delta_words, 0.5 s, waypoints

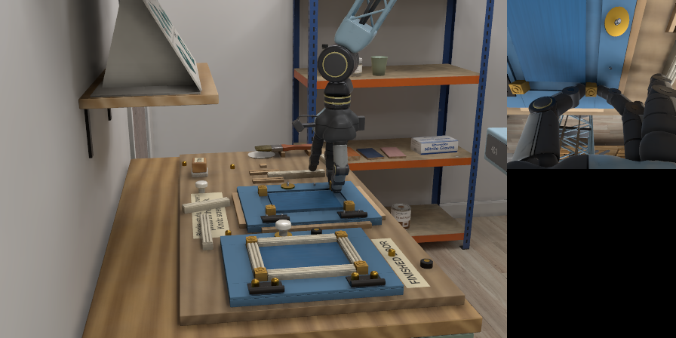R 184 448 1345, 0 100 3, -11 -3 99, 16, tips 0 -21 176, 30 108 171, 0 18 178, -30 95 176. Base. Camera 507, 0 30 95, 100 1 0

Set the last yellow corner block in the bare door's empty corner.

R up 6 open 11t500493500i500504497m500508500r500508496 B500500500
